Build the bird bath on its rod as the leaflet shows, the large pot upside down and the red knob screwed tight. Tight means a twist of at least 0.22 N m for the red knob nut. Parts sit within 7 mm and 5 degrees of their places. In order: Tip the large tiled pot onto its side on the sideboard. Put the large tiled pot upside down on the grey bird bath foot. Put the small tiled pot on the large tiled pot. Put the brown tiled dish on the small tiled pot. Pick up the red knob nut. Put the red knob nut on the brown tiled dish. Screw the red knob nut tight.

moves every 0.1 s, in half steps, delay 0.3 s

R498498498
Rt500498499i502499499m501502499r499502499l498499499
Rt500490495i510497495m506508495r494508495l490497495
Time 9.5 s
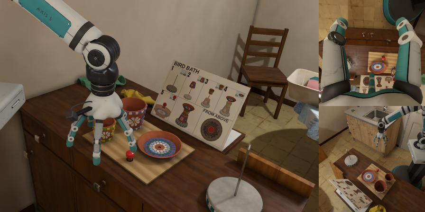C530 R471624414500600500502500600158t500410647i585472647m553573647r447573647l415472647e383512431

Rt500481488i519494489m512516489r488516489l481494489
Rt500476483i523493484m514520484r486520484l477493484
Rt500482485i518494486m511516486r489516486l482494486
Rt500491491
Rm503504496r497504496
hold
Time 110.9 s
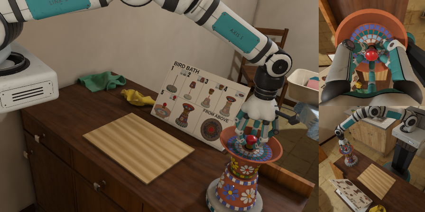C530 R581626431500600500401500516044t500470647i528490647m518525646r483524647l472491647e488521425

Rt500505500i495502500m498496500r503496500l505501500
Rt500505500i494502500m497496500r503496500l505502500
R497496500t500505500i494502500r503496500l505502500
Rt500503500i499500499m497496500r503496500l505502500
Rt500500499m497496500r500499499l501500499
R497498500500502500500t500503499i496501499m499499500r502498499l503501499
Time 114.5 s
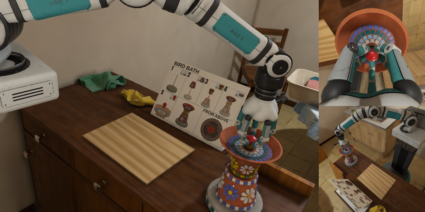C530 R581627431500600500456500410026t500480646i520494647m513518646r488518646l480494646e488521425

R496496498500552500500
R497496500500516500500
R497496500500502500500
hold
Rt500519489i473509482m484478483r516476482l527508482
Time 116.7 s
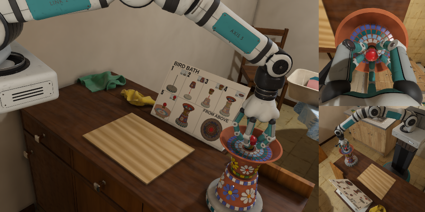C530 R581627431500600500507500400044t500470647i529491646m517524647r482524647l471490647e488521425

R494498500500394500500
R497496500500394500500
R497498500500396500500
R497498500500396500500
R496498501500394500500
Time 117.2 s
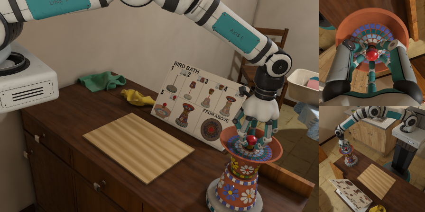C530 R581626431500600499587500451044t500470647i529491646m517524647r483524647l472490647e488521425

R496496501500394500500
R497498500498394501500
R497498500498396501500
R497498500500396500500
R497496500500394500500
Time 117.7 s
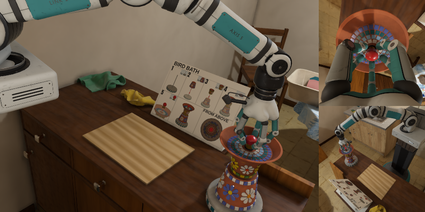C530 R581626431500600500593500537044t500470647i529491646m517524647r483524647l472490647e488521425

R497496500500394500500
R496498501500394500500
R497498500500396500500
R497496500500396500500
R497496500500394500500
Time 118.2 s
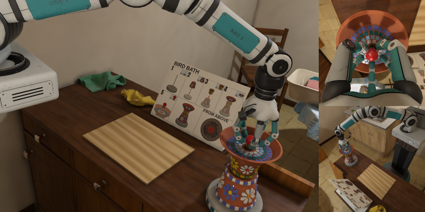C530 R581626431500600500510500600044t500470647i529491646m517524647r483524647l472490647e488521425

R497496500500394500500
R497498500500394500500
R497498500500398500500
R497498500500430500500
hold
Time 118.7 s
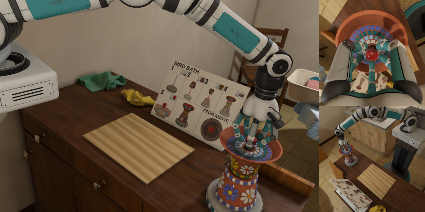C530 R581626431500600500422500563044t500470647i529491646m517524647r483524647l472490647e488521425

hold
R497496500502500499500
hold
hold
R496498501t500501500m499499500r501499500l501501500
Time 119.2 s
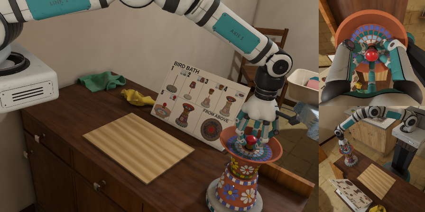C530 R581627431500600499401500517044t500470647i529491646m517524647r483524647l472490647e488521425

R496500501500502500500t500505500i496501500m497496500r503496500l505502500
Rt500505500m497496500r503495500
R494498500t500505500i496502500m497495500r503495500l505502500
Rt500505500i495502500m497495500r503495500l505502500
Rt500505500m497495500r504495500l505502500
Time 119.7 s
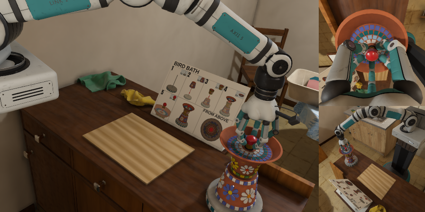C530 R581627431500600500401500517038t500473647i527491647m516522647r484522647l474492647e488521425

Rt500500499i495501500m498497499r501499499l503501499
R497498500500506500500t500502499i499500500r502498499
R497498500500544500500t500514493i484505491m489485490r511485490l517505490
R497498500500584500500t500525486i471510480m481474479r519473479l531510479
R497498500500602500500t500531480i463513470m475467468r524466468l540512469
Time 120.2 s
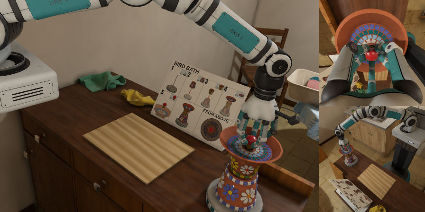C530 R581626431500600500402500518031t500476647i523493647m514518648r486518647l478493647e488521425

R497496500500606500500
R496496498500606500500l538510470
R496496498500606500500r522466469
R494496500500606500500
R494496500500606500500
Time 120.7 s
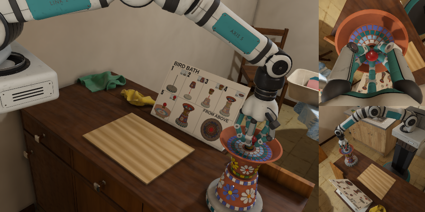C530 R581627431500600500445500584026t500479646i520493646m513516646r489517646l480495646e488521425

R494496500498604501500
R494496500498604501500
R494496500500606500500
R494496500500606500500i464514471m474469468l538509470
R494496500500606500500
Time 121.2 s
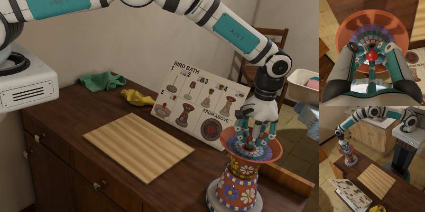C530 R581627431500600500530500595026t500479646i520493646m513516646r489517646l480495646e488521425

R496496501500606500500
R496496501500606500500
R496496501500606500500
R496496501500606500500
R496496501500606500500
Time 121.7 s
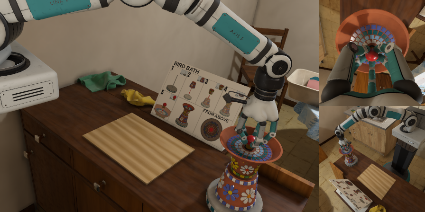C530 R581627431500600500599500517026t500479646i520493646m513517646r488517646l480494646e488521425

R496496501500604500500r521466468
R496496501500604500500
R496496501500606500500
R496496501500606500500
R496496501500606500500
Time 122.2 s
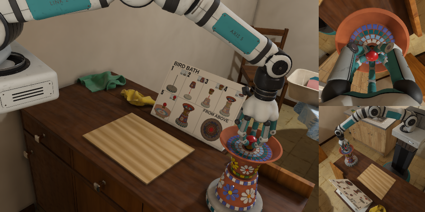C530 R581627431500600500575500434026t500479646i520493646m513517646r488517646l480494646e488521425

R496496501499606498500
R496496501499606498500
R496496501502606499500
R497496500502606499500
R497496500500606500500i465514471l538508471
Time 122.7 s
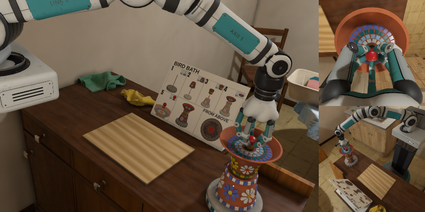C530 R581627431500600499476499403026t500479646i520493646m513517646r488517646l480494646e488521425

R497496500500604500500
R497496500500578500500
R496496501499536498500
hold
R497496500500500500500
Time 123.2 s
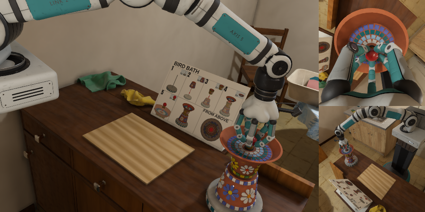C530 R581627431500600500406500465026t500479646i520494646m513517646r488517646l480494646e488521425

hold
Rt500528482i466513473m475470471r521467471l536509473
Rt500514493i482507490m486484489r511482489l519505490
Rt500499500i499500500m500499500r500499500l501500500
Ri501500500m501500500r500501500l500499500
R496498501500498500500m500500499l500500499
Rt500500499i500500499m500500499r500500499l500500499
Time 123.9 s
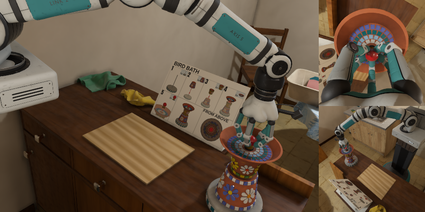C530 R581627431500600500404500473026t500478646i521493646m513517646r488517647l480494646e488521425

R497498500t500499499i500500499m500501499r500500499l500500499
R497498500500474500500t500495499i504499499m503504499r497504499l496499499
R497498500500430500500t500493500i507498500m504507500r495507500l493498500
R497496500500402500500t500495500m503505500
R497496500500396500500i503499501r498503501l497499501
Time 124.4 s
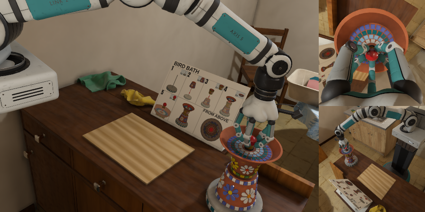C530 R581627431500600500404500472031t500476647i523493646m514519647r487519647l477493646e488521425

R497496500502394499500
R497498500502394499500
R497498500500396500500r500499499
R496498501500394500500
R496498501500394500500
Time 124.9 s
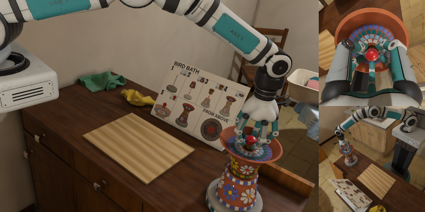C530 R581627431500600500457500410045t500470646i529491646m518524646r482525647l471491647e488521425

R496496498500394500500
R496496498500394500500
R497498500500396500500
R497498500500396500500
R497498500500394500500
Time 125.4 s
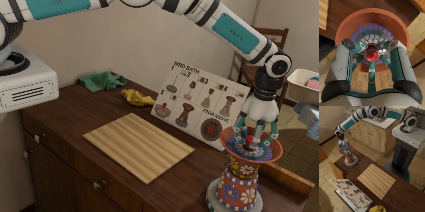C530 R581627431500600500552500414044t500470646i529491646m518525646r482524646l471491647e488521425

R497496500500394500500
R497498500500394500500
R497498500500396500500
R496498501500396500500
R496496501500394500500
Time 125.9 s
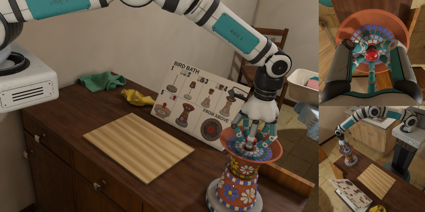C530 R581627431500600500599500487044t500470646i529491646m518525646r482524646l471491647e488521425

R497496500500394500500
R497498500500394500500
R497498500500394500500
R497498500500396500500
R497498500500396500500
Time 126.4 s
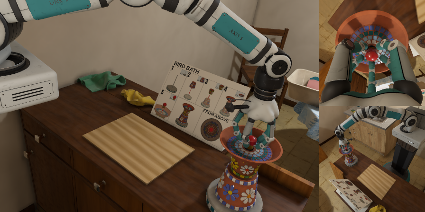C530 R581627431500600500558500582044t500470646i529491646m518525646r482524646l471491647e488521425

R497496500500394500500
R497496500499394498500
R497496500499394498500
R496498501500394500500
R496498501501396502500
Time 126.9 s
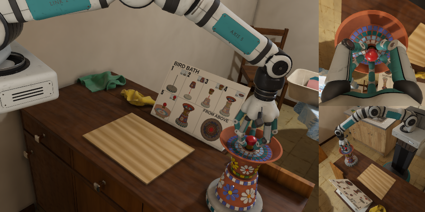C530 R581627431499600500463500593044t500470646i529491646m518525646r482524646l471491647e488522425

R497498500500408500500
R497496500502448499500
R497496500502484499500
R496498498500498500500
hold
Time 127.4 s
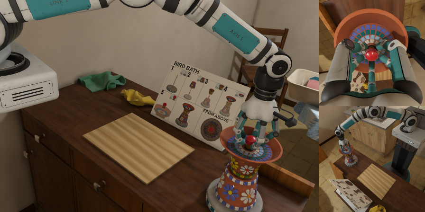C530 R581627431500600499403500523044t500470646i529491646m518525646r482524646l471491647e488521425

Rt500501500i498500500m499499500r501499500l503500500
Rt500504500i495501500m498497500r503497500l505501500
R497498500500502500500l505501500
Rt500504501i495502500m498496501r503497501l505502500
Rt500504501i495502500m498496501r502497501l505502500
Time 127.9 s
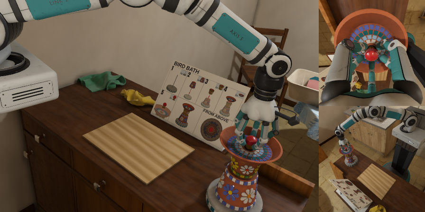C530 R581627431500600500401500516044t500470646i529491646m517524646r482524646l472491647e488521425

Rt500504500i495502500m497496500r503496500l505502500
R497496500t500506500i495502500m496495500r503495500l501500500
Rt500501500i500500499m496495500r503495500l500500499
R497498500500512500500t500503499i495501498m497496498r503496498l507502497
R497498500500552500500t500515492i479507488m488483488r513483487l524507487
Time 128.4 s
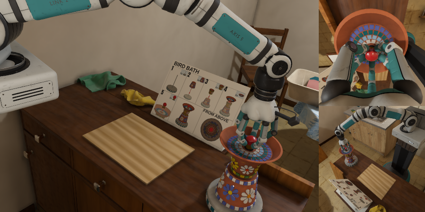C530 R581627431500600500401500517032t500476647i522493647m514519647r486520647l478493648e488521425

R497498500499590498500t500526484i466511476m480473475r520472475l536511475
R497498500499604498500t500530479i461513468m476469468r523468468l540513467
R497496500500604500500t500529480r522468469l539512468
R497496500500606500500m477469470r522468470
R497496500500606500500t500528481i462512470
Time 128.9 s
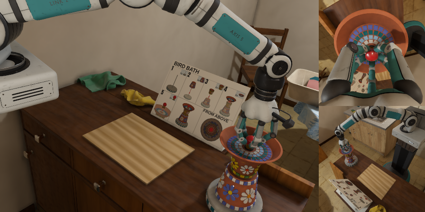C530 R581627431500600500414500551027t500478647i521493647m513517647r488517646l479494647e488521425

R497496500499606498500l539511469
R497496500499606498500
R496496498500606500500
R496496498500606500500
R496496498500606500500
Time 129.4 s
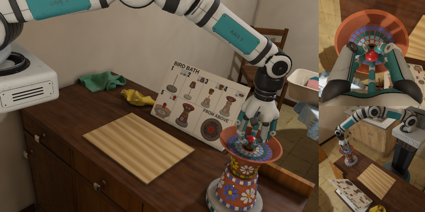C530 R581627431500600500485500599026t500478646i520493646m513516646r488517646l480494646e488521425

R496496498500604500500
R496496498500604500500
R496496498500606500500
R496496498500606500500
R494496500500606500500
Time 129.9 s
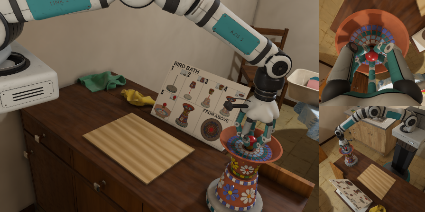C530 R581627431500600500575500566026t500478646i520493646m513516646r488517646l480494646e488522425

R496496501499606498500
R496496501500606500500i462513470m475470469r521467470l539510470
R496496501500606500500
R497496500500608500500i463515470r518466470l539507470
R497496500500598500500i464518470m471473469r516464470l540503470
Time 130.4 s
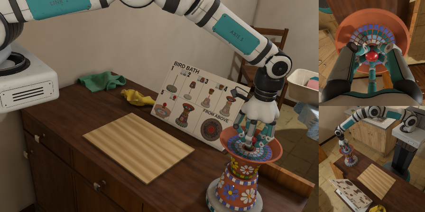C530 R581627431500600500594500465026t500478646i520492646m514516646r489518646l480495646e488521425

R497498500500482500500i465520470m468475469r512463470l540498471
Ri465522470m467476469r510462471l540495471
hold
R494498500m471474470r516464470l542501469
hold
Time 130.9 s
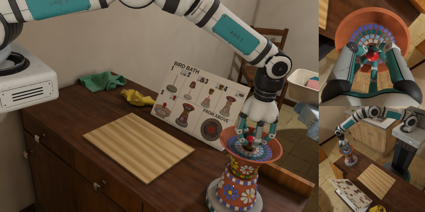C530 R581627430500600500553500415026t500479646i519489646m517513646r494519646l480499646e488522425

hold
R494498500500508500500i466519470m472474470r516464469l543500469
R494498500500514500500
R494498500500516500500
R494498500499514498500i466520470m471475470r515463469l543498469
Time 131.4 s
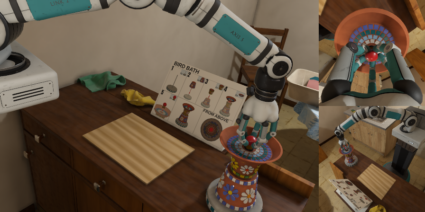C530 R581627431500600500564500424026t500478646i519492646m513515646r489518646l478496647e489522425

R494498500499510498500
hold
Ri466522470m470476470r514462469l543497468
hold
Rt500522487i471515478m477478478r514469477l537500476
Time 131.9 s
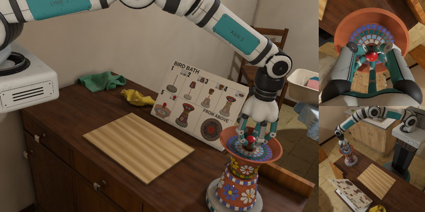C530 R581627431500600499558500419026t500478646i519492646m514515646r490518646l478496647e489522425

R494498500502502499500t500508497i490507495m491493495r504488495l513500495
R494498500502500499500t500499500i500500501m500501500r500500501l500500501
R494498500500500500500i501500500r499500500l500499500
Rt500500499m500500499r499500499l500499499
Rt500500499i500501499m499500499l500499499
R494498500t500497499i502500499m500502499r498501499l498498499
R494484500t500493500i507499499m503507499r494505499l493496499
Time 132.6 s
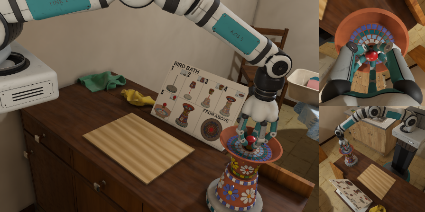C530 R581627431500600500559500419030t500476647i521490647m516516647r490520647l477496648e488522425

R496468501t500489500i512498499m505512499r490508499l490494499
R494446502t500489501i513498500m506513500r490509500l489494500
R485434505t500489501i512497501m506511501r492509501l490495501
R468428515t500489501i511497501m506509501r493509501l490496501
R447434525i508498501m505507501r495507501l492497501
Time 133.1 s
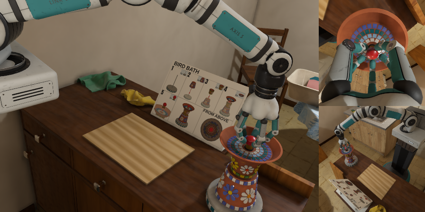C530 R581624431500600500558500419043t500469646i527490646m518522645r484524646l471493646e488520425

R427450534500502500500i505499500l494498500
R412466542l497499500
R405476546m500501500r499501500
R407480546498502501500
R415482542
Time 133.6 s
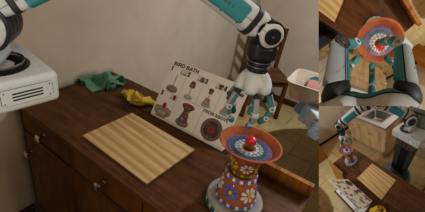C530 R571608436500600500558500419073t500455647i542486647m526536647r474536647l458487647e478501427

R425484536501502502500
R444488524
R465490515501502502500
R482494507
R493498501
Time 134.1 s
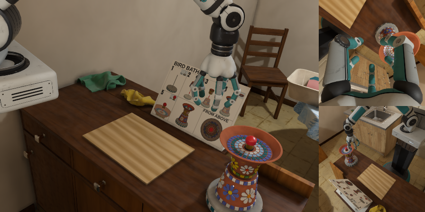C530 R547603448501600499557499418075t500455647i543486647m527537647r473537647l457486647e463485432

hold
hold
hold
hold
hold
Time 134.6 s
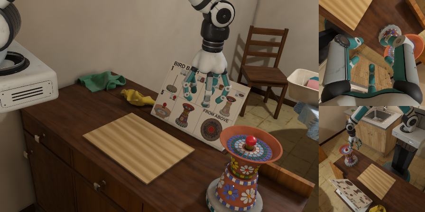C530 R543602450500600500556500417075t500455647i543486647m527537647r473537647l457486647e460482432

R500498497
hold
hold
hold
hold
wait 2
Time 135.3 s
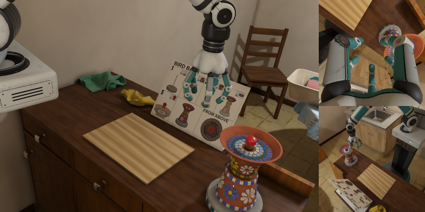C530 R543602450500600500556500417075t500455647i543486647m527537647r473537647l457486647e460482432

hold
hold
hold
hold
hold
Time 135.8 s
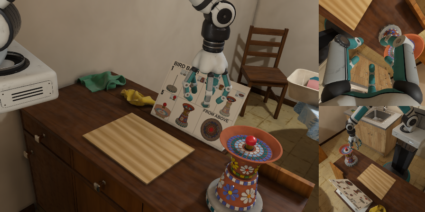C530 R543602450500600500556500417075t500455647i543486647m527537647r473537647l457486647e460482432

done
